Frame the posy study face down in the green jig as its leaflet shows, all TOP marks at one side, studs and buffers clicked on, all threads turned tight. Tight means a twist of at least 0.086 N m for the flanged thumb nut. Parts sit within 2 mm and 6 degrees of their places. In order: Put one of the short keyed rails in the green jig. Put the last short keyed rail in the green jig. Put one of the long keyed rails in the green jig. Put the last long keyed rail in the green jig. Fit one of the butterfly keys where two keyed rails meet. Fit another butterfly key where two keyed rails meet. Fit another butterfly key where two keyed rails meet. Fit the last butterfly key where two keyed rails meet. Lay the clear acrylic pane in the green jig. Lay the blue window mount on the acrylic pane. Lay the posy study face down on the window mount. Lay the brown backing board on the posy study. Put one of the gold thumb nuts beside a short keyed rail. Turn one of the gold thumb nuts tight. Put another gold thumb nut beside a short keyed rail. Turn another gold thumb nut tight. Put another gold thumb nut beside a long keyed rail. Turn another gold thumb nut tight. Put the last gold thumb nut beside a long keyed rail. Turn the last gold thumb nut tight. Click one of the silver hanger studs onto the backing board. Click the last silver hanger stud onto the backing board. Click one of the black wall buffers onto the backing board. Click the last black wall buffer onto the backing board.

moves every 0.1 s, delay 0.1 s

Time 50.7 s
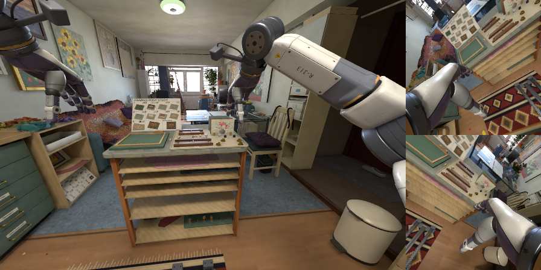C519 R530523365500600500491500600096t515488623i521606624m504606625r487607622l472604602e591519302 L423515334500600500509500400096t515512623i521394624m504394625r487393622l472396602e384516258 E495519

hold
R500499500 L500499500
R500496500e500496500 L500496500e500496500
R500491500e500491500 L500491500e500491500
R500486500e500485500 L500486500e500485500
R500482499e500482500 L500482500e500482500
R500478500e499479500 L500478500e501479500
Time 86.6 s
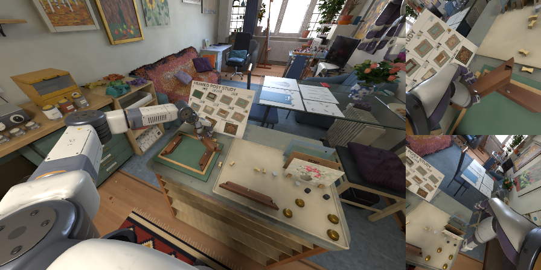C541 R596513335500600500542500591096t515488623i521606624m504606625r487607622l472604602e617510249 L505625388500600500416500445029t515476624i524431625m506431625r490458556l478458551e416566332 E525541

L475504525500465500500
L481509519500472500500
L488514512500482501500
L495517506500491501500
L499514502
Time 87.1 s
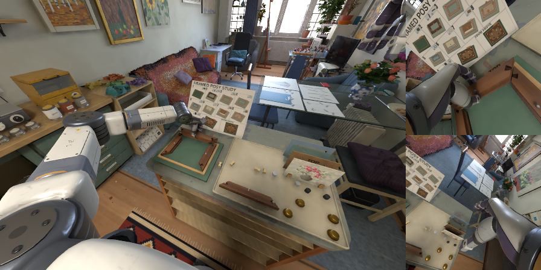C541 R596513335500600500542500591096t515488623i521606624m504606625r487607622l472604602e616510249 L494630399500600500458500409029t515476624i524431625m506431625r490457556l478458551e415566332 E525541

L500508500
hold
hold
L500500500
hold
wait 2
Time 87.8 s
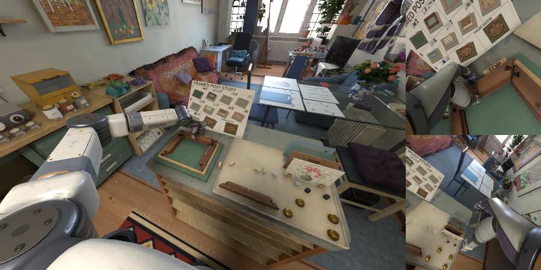C541 R596513335500600500542500591096t515488623i521606624m504606625r487607622l472604602e616510249 L494633400500600500459500409029t515476624i524431625m506431625r490457556l478458551e416568332 E525541

Re503497499 L499503500e501497500
L499506499
L499508498
L499508497
L499508498
L499507499
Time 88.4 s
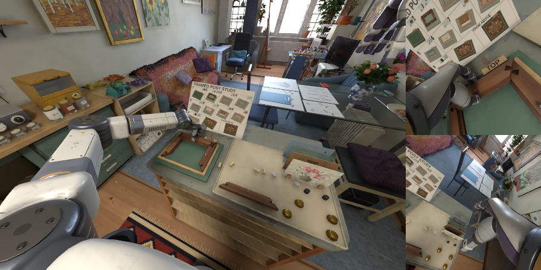C541 R596515335500600500542500591096t515488623i521606624m504606625r487607622l472604602e617511249 L493637399500600500459500409029t515476624i524431625m506431625r490457556l478458551e416570332 E525541

L499506500
L500504500
hold
L500501500
hold
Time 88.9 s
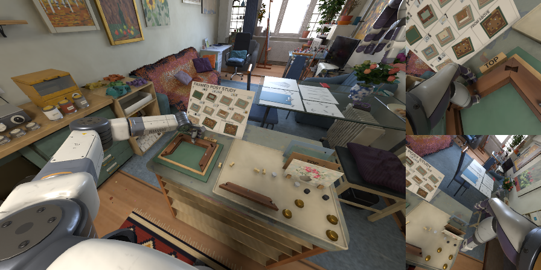C541 R596515335500600500542500591096t515488623i521606624m504606625r487607622l472604602e617510249 L493640399500600500459500409029t515476624i524431625m506431625r490457556l478458551e416571331 E525541

hold
Lt500483496i499508498m500509497
Lt500494499i500503499m500503499
Lt500501500i500499500m500499500
Lt500503500i500497500m500497500
Lt500505500i500495500m500495500
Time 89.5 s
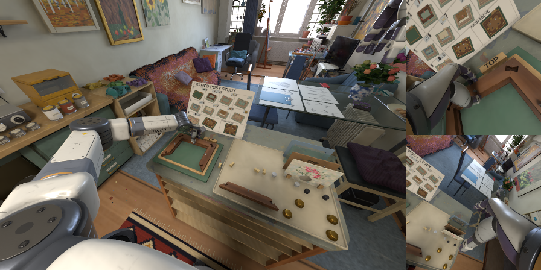C541 R596515335500600500542500591096t515488623i521606624m504606625r487607622l472604602e617510249 L493640399500600500459500409033t515478624i524430625m507430625r490457556l478458551e416571331 E525541

Lt500506500i500493500m500493500r500502504l501502502
Lt500504500i500496500m500495500r500501504l500501503
Lt500501500i500498500m500498500r500502507l501502506
hold
Lr500500504l500500503
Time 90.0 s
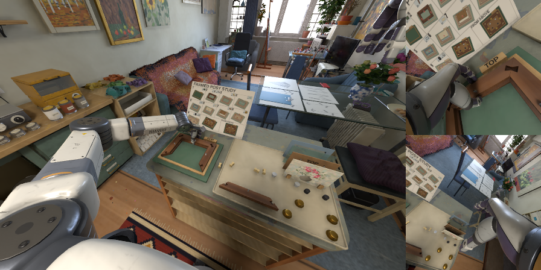C541 R596515335500600500542500591096t515488623i521606624m504606625r487607622l472604602e617510249 L493640399500600500459500409044t515483624i524424625m507423625r490459562l479460556e416571331 E525541

Lr500500502l500500502
Lr500500502l500500502
L500499500
L500493500r500500501
L501486499r500500501
L503477495
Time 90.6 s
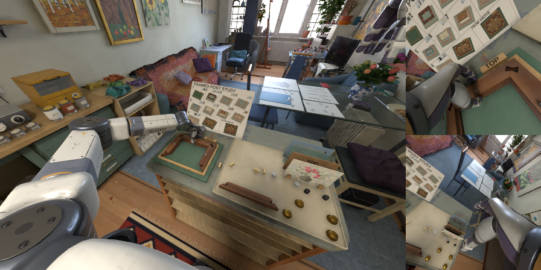C541 R596515335500600500542500591096t515488623i521606624m504606625r487607622l472604602e617510249 L493638399500600500459500409044t515483624i524424625m507424625r490460565l478461559e416571331 E525541

L508471489t500502500i500498500m500499500
L517474477
L527483464i500499500
L535493453m500499500e509499505
L539498447e514501507
